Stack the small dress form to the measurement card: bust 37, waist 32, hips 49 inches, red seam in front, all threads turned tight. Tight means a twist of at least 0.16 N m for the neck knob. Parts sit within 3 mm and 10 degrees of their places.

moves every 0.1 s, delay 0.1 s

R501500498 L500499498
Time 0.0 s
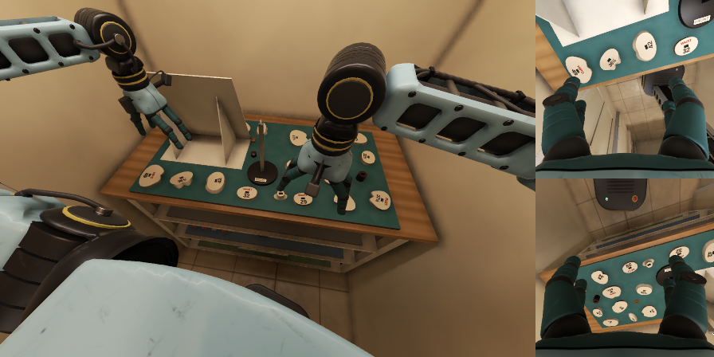C554 R525582301500600500409500541112t519434631i519566631m481566631r481434631e593538267 L429582347500600501591500459112t519566631i519434631m481434631r481566631e392524280 E525553

R501497500500503500500 L500503496499500500500
R502494503500509500500 L499509493496499500500
R503490506500514500500 L498519487492499500500
R503488507500518500500 L496529481487498499500
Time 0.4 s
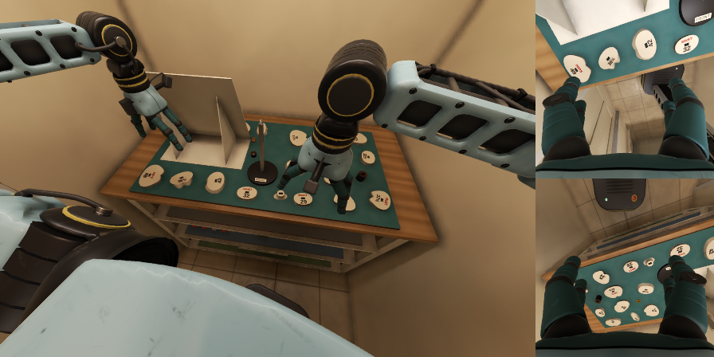C554 R525581302500600500411500546112t519434631i519566631m481566631r481434631e593537267 L429584346500600498591499459112t519566631i519434631m481434631r481566631e392524280 E525553

R503487508500520500500 L495538475483498499500
R504486509500521500500 L493545469480497499500
R504486510501521500500 L493549464478497499500
R505486510501521500500 L492550460477496499500
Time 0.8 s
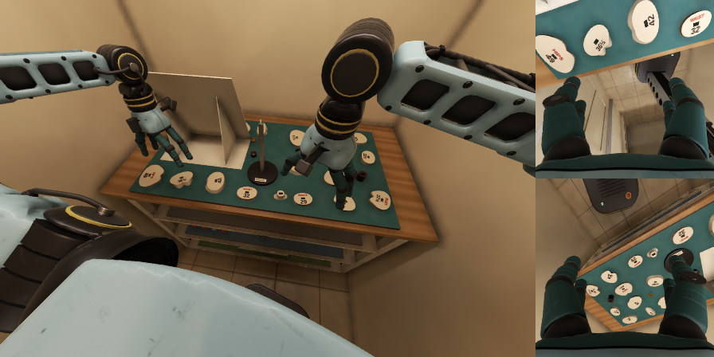C554 R526577305500600499423500564112t519434631i519566631m481566631r481434631e592535267 L427597338502598480592490462112t519566631i519434631m481434631r481566631e391527282 E525553

R505486509500521500500 L492548457476495498500
R505486510500521501500 L491546455476495498500
R505487510500521501500 L491545453477494499500
R505487510500521501500 L491543451477494499500
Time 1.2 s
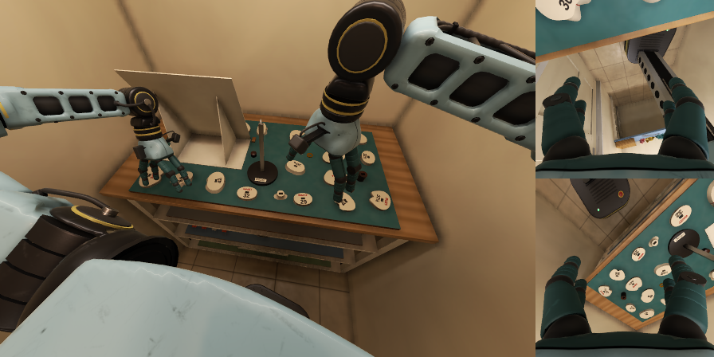C554 R528572309499600499443500582112t519434631i519566631m481566631r481434631e591532267 L425614322506588452594478473112t519566631i519434631m481434631r481566631e391533286 E525553

R505487510500521500500e495490499 L491542449477493499500
R506487510500521500500 L491540447477492499500
R506487510500521501500 L491539445478491500500
R506488510500521501500 L491538443478491501500
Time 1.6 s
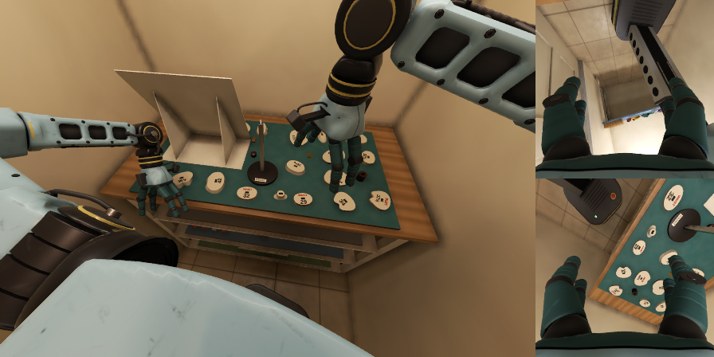C554 R529569312499600499461500592112t519434631i519566631m481566631r481434631e589530267 L422626308512574434595472485112t519566631i519434631m481434631r481566631e390538288 E525553

R506488510500521501500 L491536442479490502500
R506488510500521501500 L491535440479490502500
R507489511500521502500 L490534439480490503500
R507489511500521502500 L490533438481490504500
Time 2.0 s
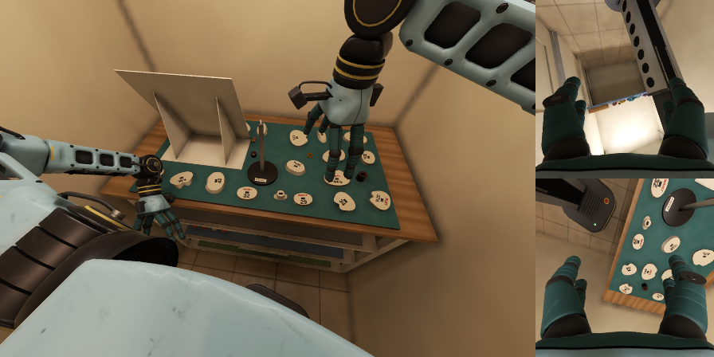C554 R531565317497600499486500599112t519434631i519566631m481566631r481434631e588528267 L419639287520554419596472505112t519566631i519434631m481434631r481566631e390547290 E525553

R507489511501521502500 L490533438483490505500
R507489510501521502500 L490532437484491506500
R508490510501521502500 L490532437485491507500
R508490510501521503500e498494498 L490531437486492508500
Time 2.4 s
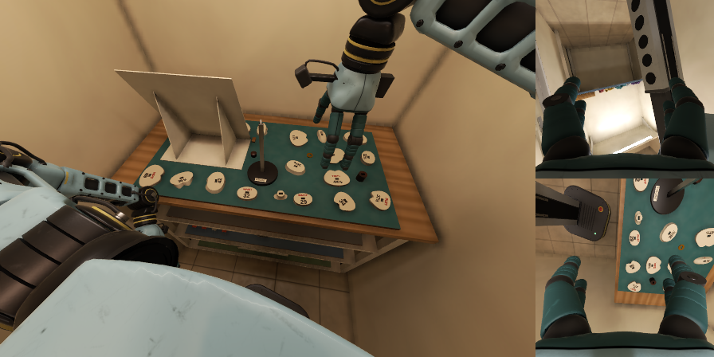C554 R533561321495600500510500600112t519434631i519566631m481566631r481434631e587527267 L416650267527539412596480521112t519566631i519434631m481434631r481566631e389557289 E525553

R508491510501521503500e498494498 L490532437488493509500
R508491510501521503500e498494498 L489532438490494510500
R508492509501521503500 L489533438492495511500
R509491509502521503500 L489534439493496512500
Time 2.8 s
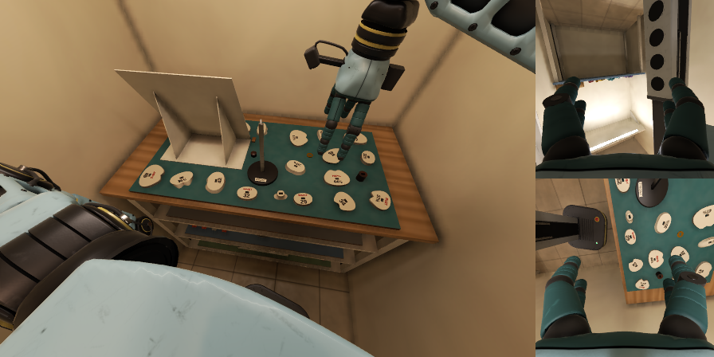C554 R535559324492600502530500595112t519434631i519566631m481566631r481434631e587525266 L413659250531531410595491529112t519566631i519434631m481434631r481566631e389565287 E525553

R509492509502520504500 L489535440495498512500
R509492510503520504500 L489537441497499512500
R509493510503520504500 L488540444499501513500
R509493509503521504500 L489543446501502513500
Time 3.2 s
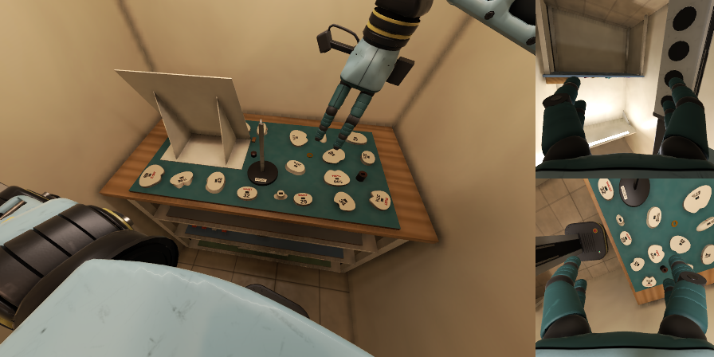C554 R538556328488599507554500584112t519434631i519566631m481566631r481434631e588524265 L409672228529529409594507533112t519566631i519434631m481434631r481566631e391580279 E525553

R510493508503521504500 L489547450504504513500
R510493508504521504500 L491551454507506513500
R510493508505520504500 L493556461510507513500
R509494508505520504500e507495492 L496560468513508512500
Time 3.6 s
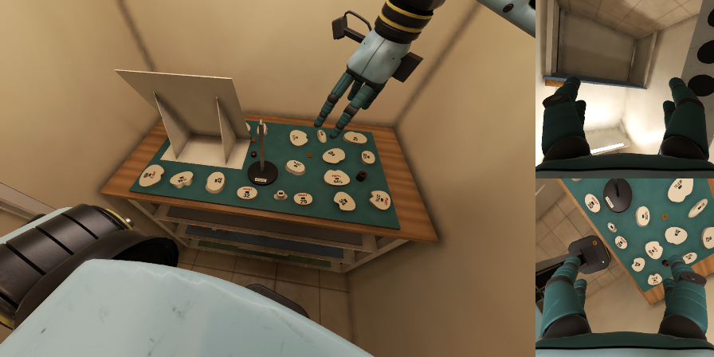C554 R540554331487598513570500572112t519434631i519566631m481566631r481434631e589524264 L406686215522535409594518530112t519566631i519434631m481434631r481566631e394589273 E525553

R509494508506520504500 L499563479516509511500
R509494507506520504500 L503565488519509510500
R509495507506520504500 L508565498521509509500
R510495507507520504500 L512565508523509507500
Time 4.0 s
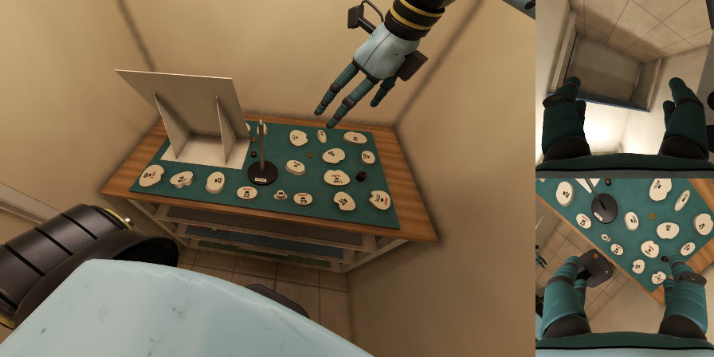C554 R543552335486596523586500552112t519434631i519566631m481566631r481434631e592522262 L406709208508553415593526525112t519566631i519434631m481434631r481566631e405604264 E525553

R509495506507519504500 L517562517524508506500
R509495506508519503500 L521559525525507505500
R509495505509519503500 L525555532525506503500
R509495505509519503500 L528550537525506502500
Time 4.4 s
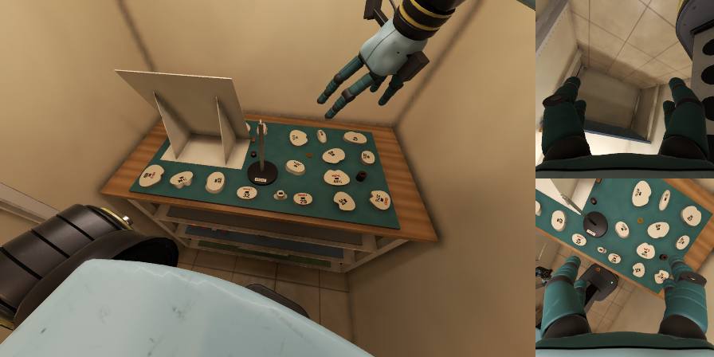C554 R546551337488594532594500535112t519434631i519566631m481566631r481434631e594522260 L410726213499570429594526524112t519566631i519434631m481434631r481566631e414611261 E525553

R508495504509519502500 L529543538524505501500
R508496504509518502500 L528536537522504501500
R507496504509517501500 L524528531518503500500
R506496504509516501500e503492492 L518521525513502500500
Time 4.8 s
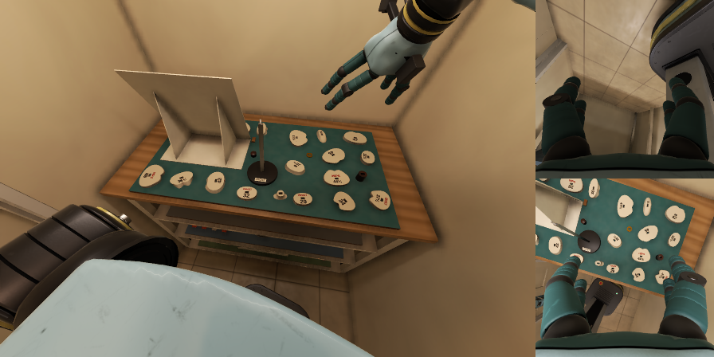C554 R548550340494590543599500514112t519434631i519566631m481566631r481434631e596521258 L419740225495585448595521525112t519566631i519434631m481434631r481566631e425617260 E525553

R505497502507512500500 L512513516509501500500
hold
R501499499502503500500
hold
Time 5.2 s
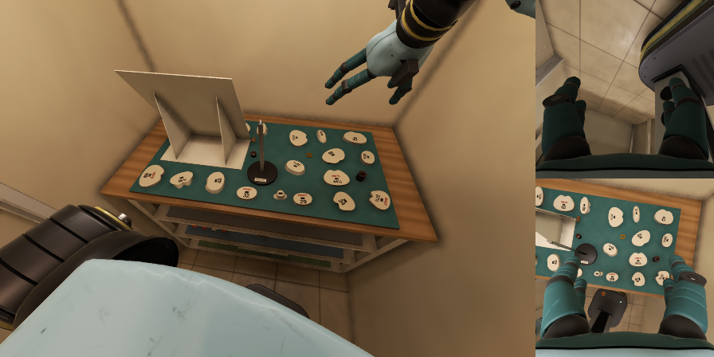C554 R550549341499587550600500502112t519434631i519566631m481566631r481434631e597519256 L423745231494590457595518526112t519566631i519434631m481434631r481566631e432619259 E525553

R500499499
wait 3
R501499498
R501499497
hold
hold
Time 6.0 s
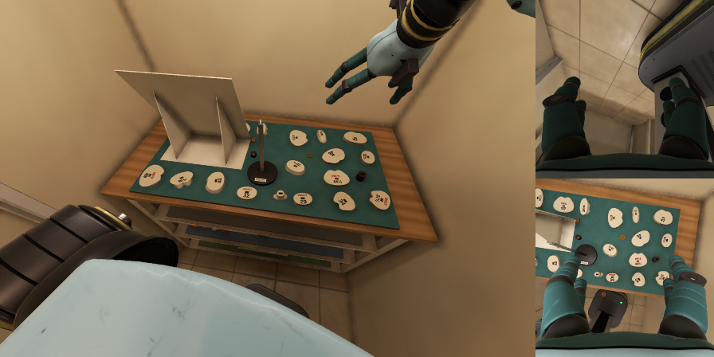C554 R550549341499587550600500501112t519434631i519566631m481566631r481434631e597519255 L423745231494590457595518526112t519566631i519434631m481434631r481566631e433619259 E525553

hold
hold
R500496499 L500497499e498497501
R500489499e499490500 L500490499e498490501
R500480499e499481500 L500481500e496481502
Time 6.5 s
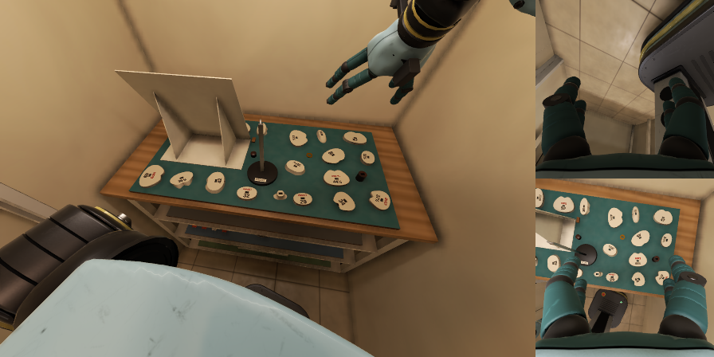C554 R550548341499587550600500501112t519434631i519566631m481566631r481434631e597519255 L423745231494590457595518526112t519566631i519434631m481434631r481566631e432619259 E525553

R500474498e500475500 L500474500e494474504
R500473498e500473500 L500472500e499472501
R500478498e501478500 L500477499e503477499
L500486499
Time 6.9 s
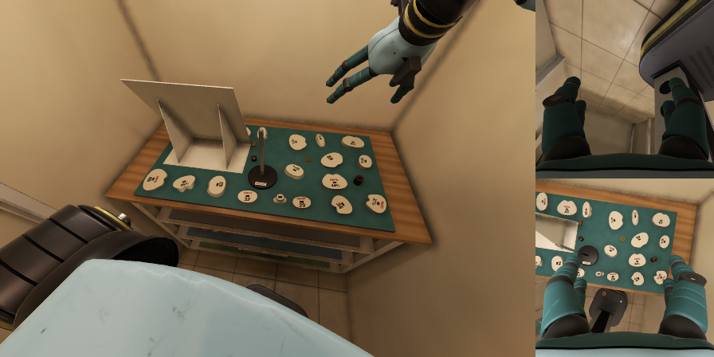C554 R550548341499587550600500501112t519434631i519566631m481566631r481434631e597518255 L423745231494590457595518526112t519566631i519434631m481434631r481566631e431619259 E525553

hold
hold
hold
hold
B501501501
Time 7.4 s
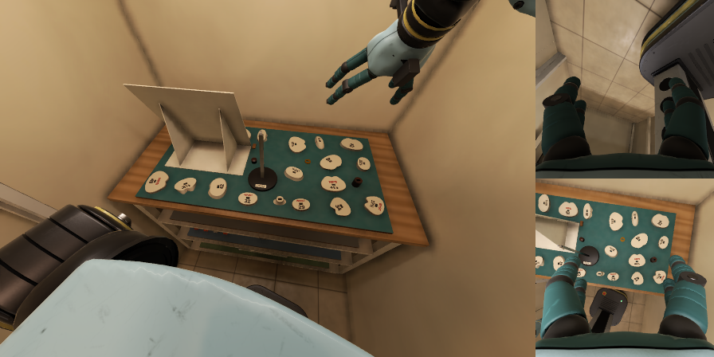C554 R550549341499587550600500501112t519434631i519566631m481566631r481434631e597519255 L423745231494590457595518526112t519566631i519434631m481434631r481566631e432619259 E525553

B503507507
R500499499 B507517517
B512528529
B516538540
